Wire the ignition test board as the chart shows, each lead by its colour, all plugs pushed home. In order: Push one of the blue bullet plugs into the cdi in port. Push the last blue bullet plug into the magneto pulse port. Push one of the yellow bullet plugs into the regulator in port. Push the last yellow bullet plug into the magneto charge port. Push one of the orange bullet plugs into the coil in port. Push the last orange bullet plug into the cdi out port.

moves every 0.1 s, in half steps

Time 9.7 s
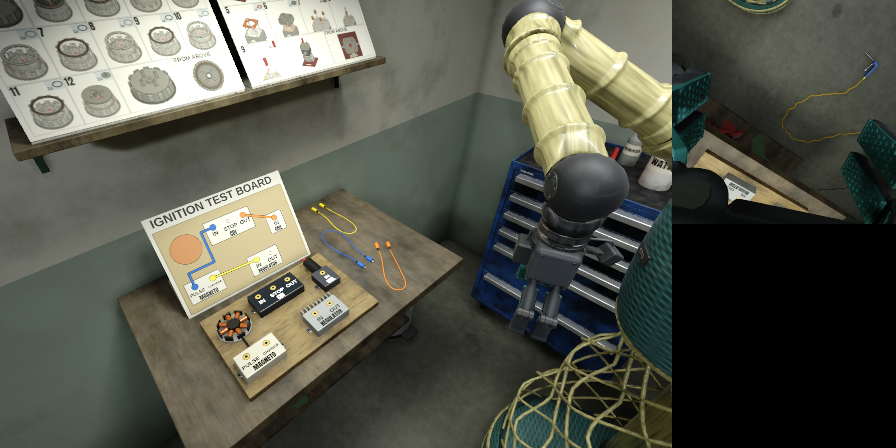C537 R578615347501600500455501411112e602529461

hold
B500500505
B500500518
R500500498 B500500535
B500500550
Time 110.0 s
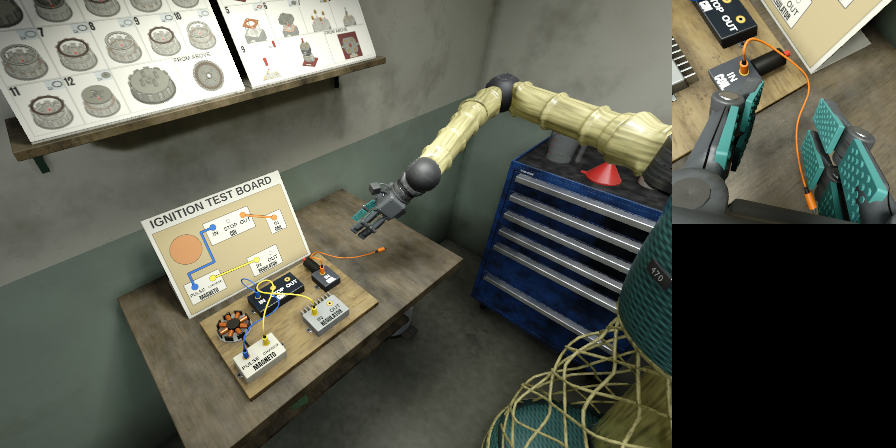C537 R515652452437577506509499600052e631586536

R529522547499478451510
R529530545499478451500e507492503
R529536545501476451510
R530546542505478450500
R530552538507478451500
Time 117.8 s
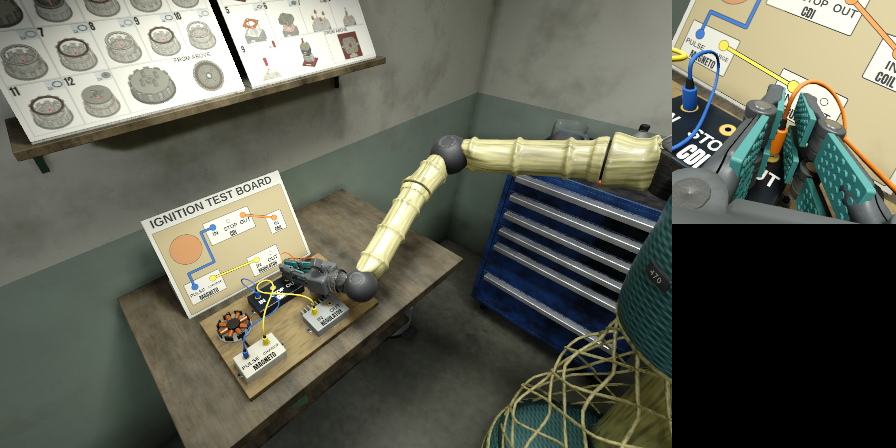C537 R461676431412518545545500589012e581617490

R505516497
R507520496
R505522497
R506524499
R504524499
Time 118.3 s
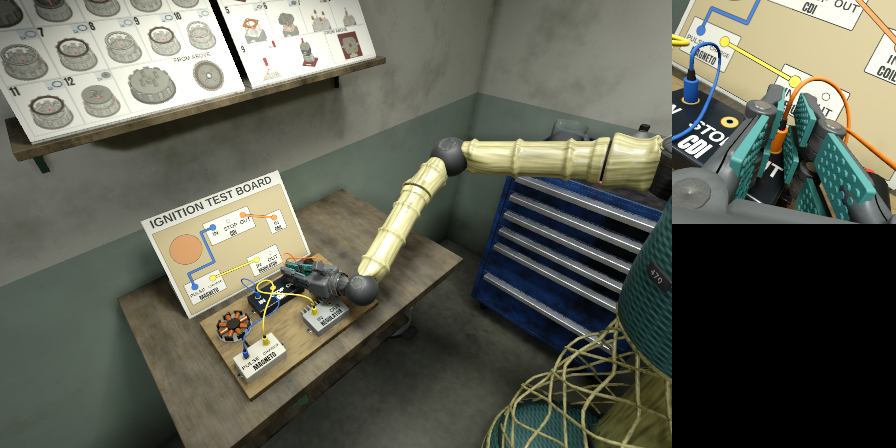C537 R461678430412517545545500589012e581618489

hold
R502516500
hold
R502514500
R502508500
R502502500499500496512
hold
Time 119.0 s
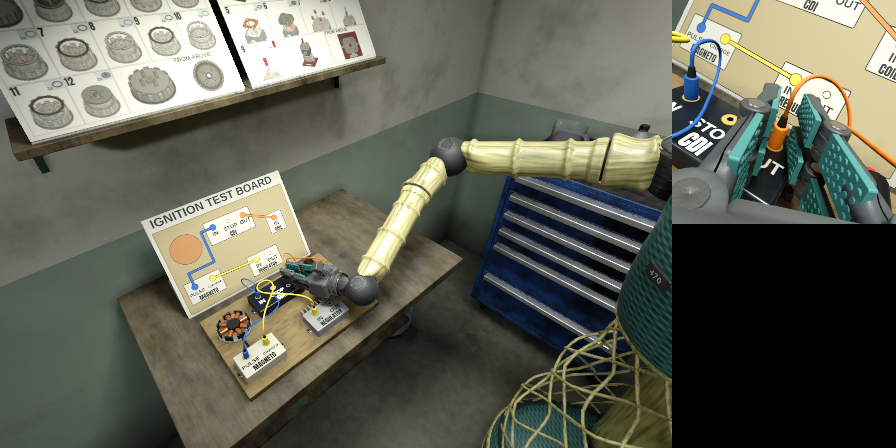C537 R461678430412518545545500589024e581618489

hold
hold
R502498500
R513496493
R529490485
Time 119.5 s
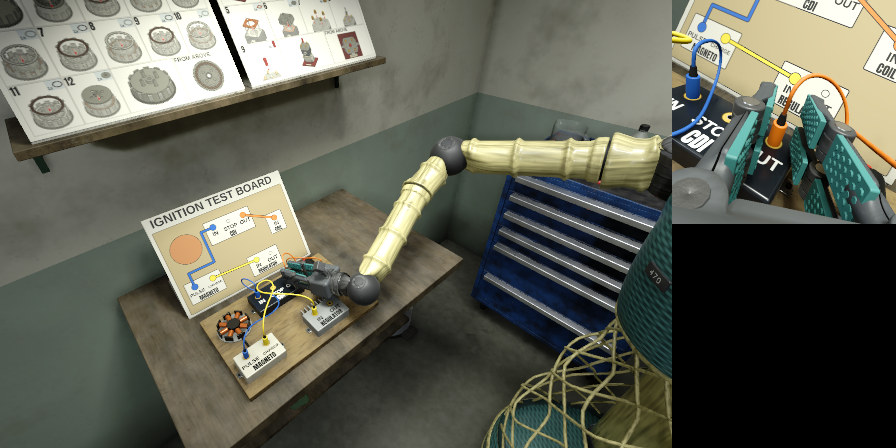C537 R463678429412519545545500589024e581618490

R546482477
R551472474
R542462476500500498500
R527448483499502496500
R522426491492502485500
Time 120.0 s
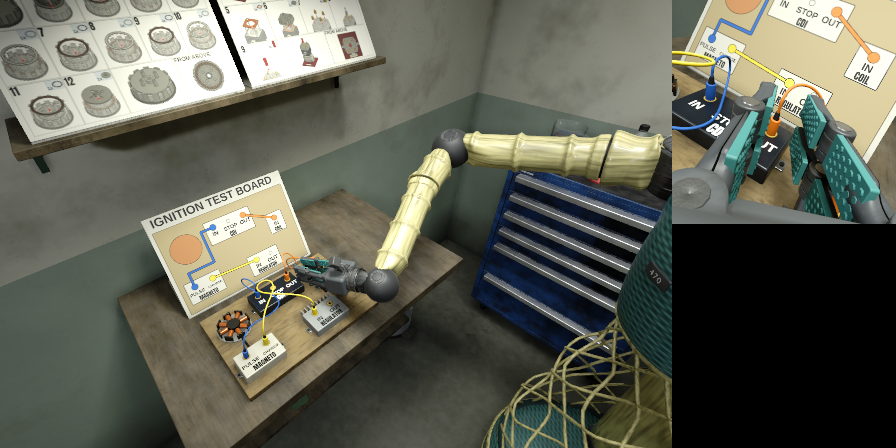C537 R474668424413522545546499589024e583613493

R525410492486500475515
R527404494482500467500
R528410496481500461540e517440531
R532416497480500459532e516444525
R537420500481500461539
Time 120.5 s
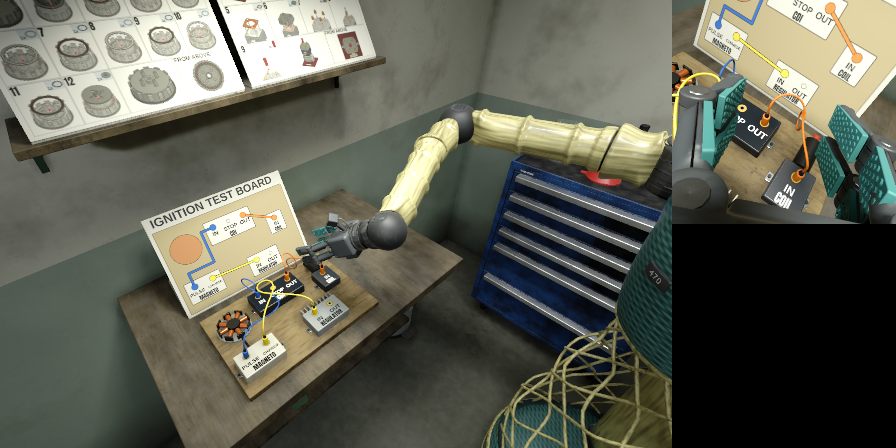C537 R482644423425554538545500589075e587598501

R543428500484500467500
R545440500485502473500
R537460500489502480500
R525472500495500487500
R513486501
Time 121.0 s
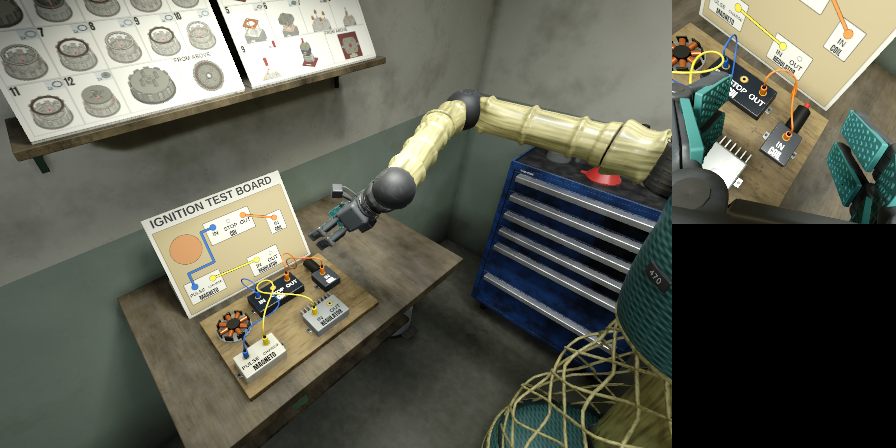C537 R491632423437571532545499589090e591588506

R504494499
hold
hold
hold
hold
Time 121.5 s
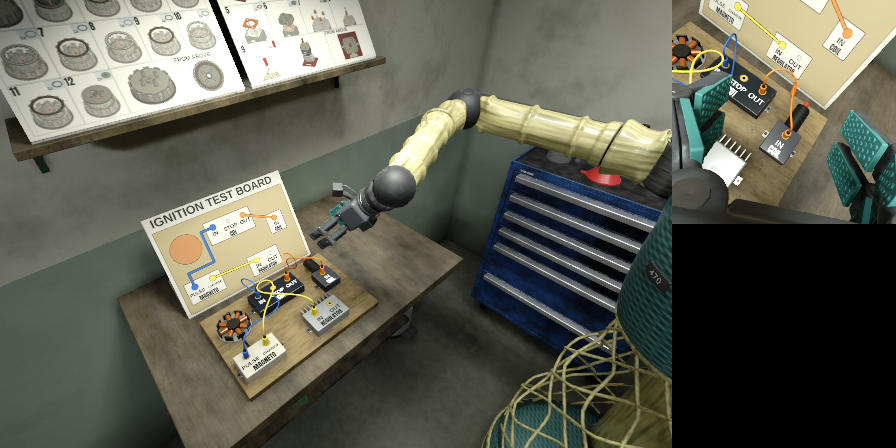C537 R492632423437571533545499589090e591588506

hold
hold
hold
hold
hold
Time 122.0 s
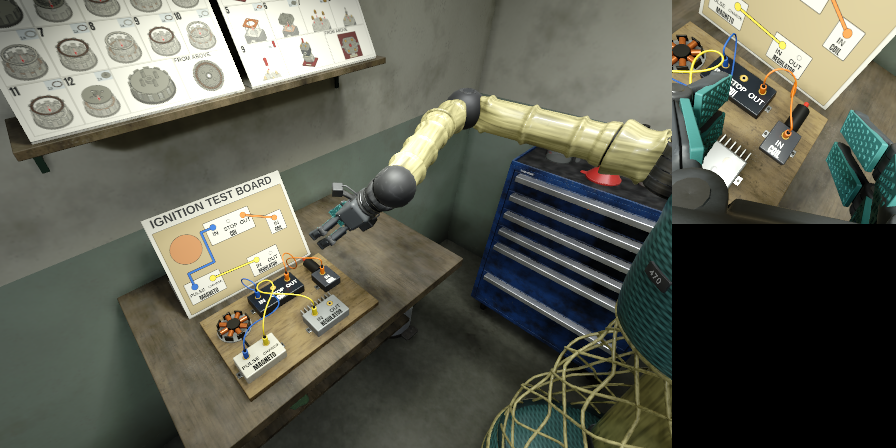C537 R491632423437571533545499589090e591588506

done
